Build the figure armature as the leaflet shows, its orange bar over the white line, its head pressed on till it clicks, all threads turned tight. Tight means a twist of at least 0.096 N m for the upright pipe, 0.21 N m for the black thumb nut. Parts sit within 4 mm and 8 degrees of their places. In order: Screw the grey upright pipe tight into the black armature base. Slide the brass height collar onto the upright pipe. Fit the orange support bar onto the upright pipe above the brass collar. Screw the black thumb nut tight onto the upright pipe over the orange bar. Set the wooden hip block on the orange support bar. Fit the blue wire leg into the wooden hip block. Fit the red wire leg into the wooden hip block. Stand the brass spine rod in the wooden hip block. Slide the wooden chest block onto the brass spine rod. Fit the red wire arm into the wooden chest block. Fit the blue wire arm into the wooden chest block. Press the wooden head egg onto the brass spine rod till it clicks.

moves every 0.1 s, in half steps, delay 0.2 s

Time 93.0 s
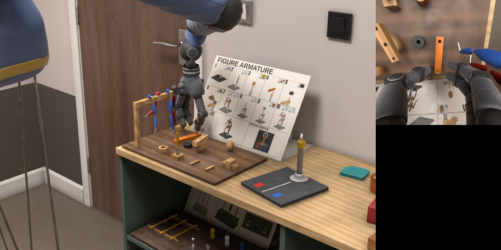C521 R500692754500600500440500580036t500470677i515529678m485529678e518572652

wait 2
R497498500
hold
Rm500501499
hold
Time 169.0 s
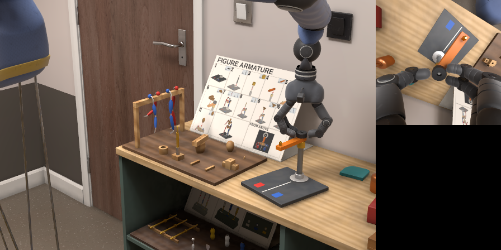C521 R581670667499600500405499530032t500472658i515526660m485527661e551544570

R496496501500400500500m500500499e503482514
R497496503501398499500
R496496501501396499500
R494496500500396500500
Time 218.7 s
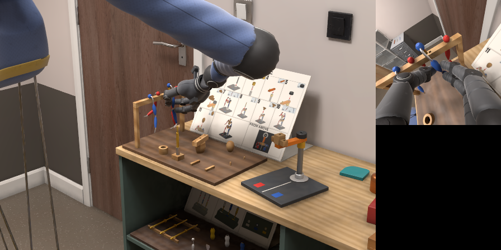C521 R485673752447556564585542533010t500485677i515513679m485521678e534588593

Rt500505498i500487496
Rt500505499i500487494
R507476487500502500500
R525442466499504499500
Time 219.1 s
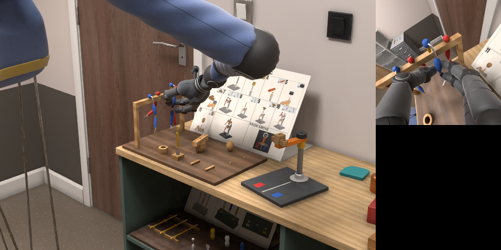C521 R485673752447556564585542533009t500485676i515513681m485521678e534588593

R540414447500506497500t500501501i500498497e533450431
R543406441500508497500t500502501i500499497e532444426
R541408440500508497500t500504501i500500497e528446424
R543414438499506499500t500506499i500496496e524448423
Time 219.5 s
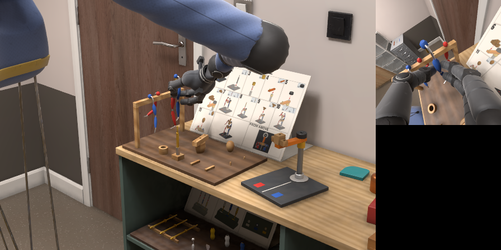C521 R491661745451557566586541529010t500484677i515513680m485521678e538582584

R547420434499506499500t500507498i500492496e512466418
R550426431500508497500t500506496i500488496e498490410
R552438425500508497500e488504405
R558448420500508497500e485502406
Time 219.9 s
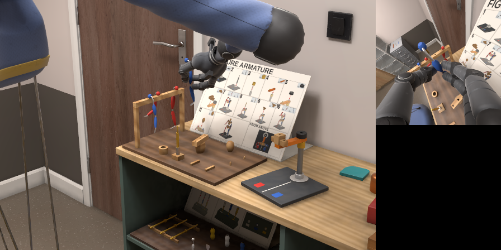C521 R502642729457559569589539523009t500487678i515515678m485521678e542572562

R562460418500508497500t500500499i500495500e485494406
R563472414500510497500i500493500e485482406
R565482412500510497500t500501500i500490500e487468407
R566490411500510497500t500503500i500488498
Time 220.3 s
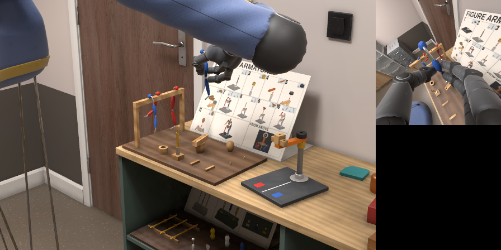C521 R514634714462560571591537517010t500485677i515514679m485521678e540571547

R567496410500512497500t500505499i500487496
R567498410500512497500t500508498i500488494
R566496411500510497500
R566498411499510496500
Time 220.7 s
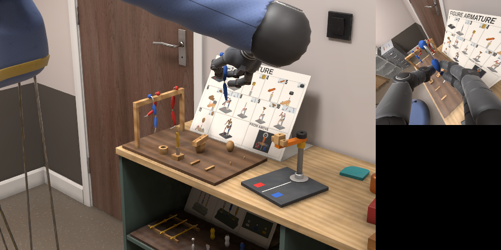C521 R529633695470561574593535509010t500483678i515511680m485521678e538562528

R566498411500512494500
R563496414501512496500e482438435
R555496423500510497500e482450447
R540498441500506497500e487466465
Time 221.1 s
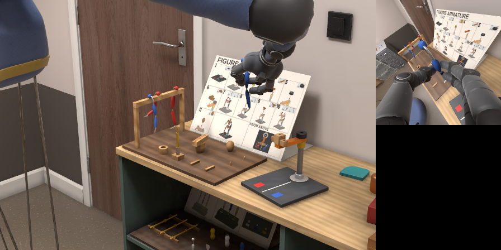C521 R545633675478561576595532501010t500484678i515511680m485521678e534544509

R532498458500506497500e490470473
R526500464e490476476
R526496464501504499500e491480480
R523496467500504497500e490480479
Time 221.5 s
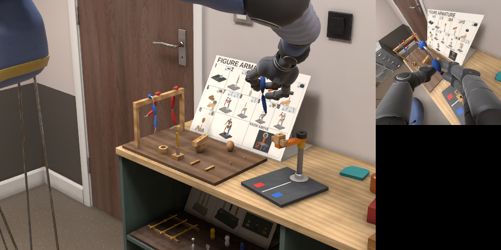C521 R552633665482562576595531497010t500484678i515512680m485521678e532538503

R518498473500504497500e493484485
R512500479e494490489
R512500481500502500500e496496493
R511498483500504500500e496496493
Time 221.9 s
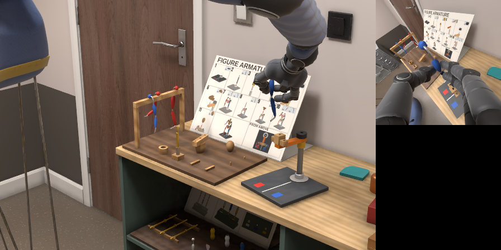C521 R557633659485562577595530495010t500484678i515512680m485521678e530533500

R510498481e496496493
R510500481501502499500e496496493
R512498481500502497500e497496494
R510498481e496498493
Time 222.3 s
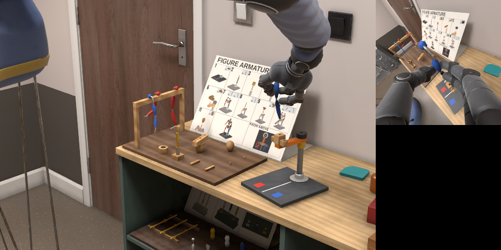C521 R560633655486562577595530493010t500484678i515512680m485521678e529531498

R514506477500504500500e497496494
R522526466501506499500e499494496
R525546460e493522493
R518556470500502497500e480572483
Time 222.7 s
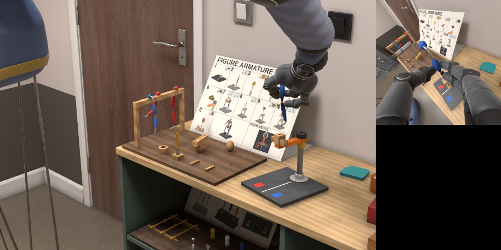C521 R564635651488562578595529491010t500484678i515512680m485521678e529528497

R507562484e473602482
R498572493500502500500e474608492
R500582497
R496598499
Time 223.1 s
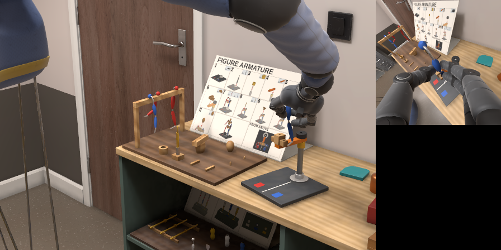C521 R568648645490562578595528490010t500484678i515511680m485521678e526538494

R494596500e471612513
R494582500e475594517
R494560497e483562514
R497540500t500504498i500499497
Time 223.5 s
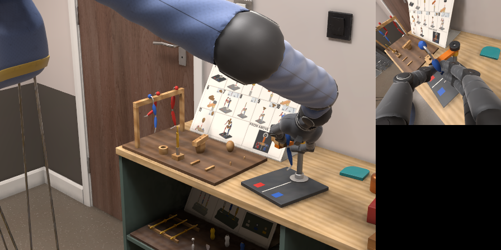C521 R567668645490561578595529490010t500484678i515511679m485521678e520560496

R499522499t500506496i500501497
R496510499t500507495
Rt500507496i500496497
Ri500491497
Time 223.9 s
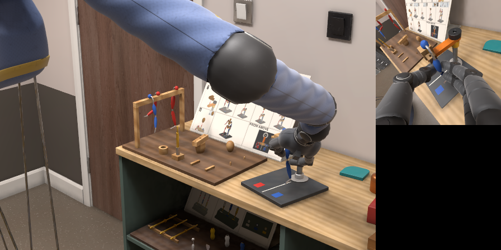C521 R567676645490561578595529489009t500486676i515515678m485521678e518570498

Rt500503500i500486497
hold
hold
hold
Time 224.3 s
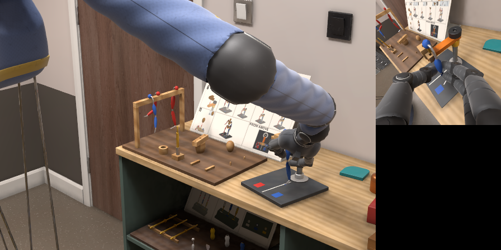C521 R567676645490562578595529489009t500487676i515514679m485521678e518570498

Rt500501501i500496498
Ri500494497
Rt500503500i500492496
R497498497499502499500t500505499i500490496
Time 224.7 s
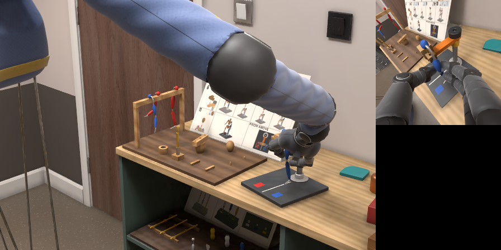C521 R567676645490562578595529489010t500484677i515513679m485521678e518570498

R497500494497504500500t500507497i500489495
Rt500509496i500488495
R497498500
R497498500
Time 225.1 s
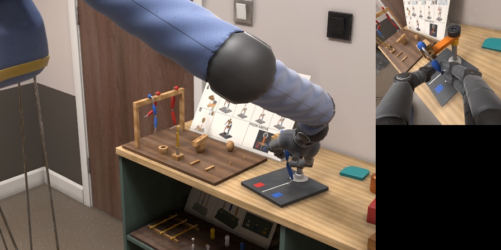C521 R567677644492563577595529487009t500485678i515512678m485521678e518569497

Rt500502499i500498500
Rt500503498i500497500
Rt500504498i500495500
Rt500506497i500492498
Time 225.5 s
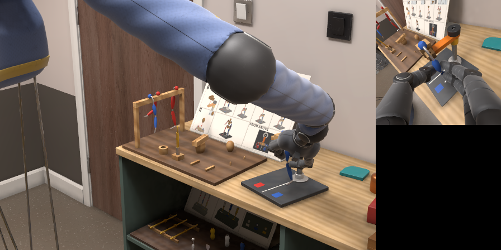C521 R567677644492563577595529487010t500485677i515513679m485521678e518570498

Ri500489496
Rt500506498i500487494
hold
hold
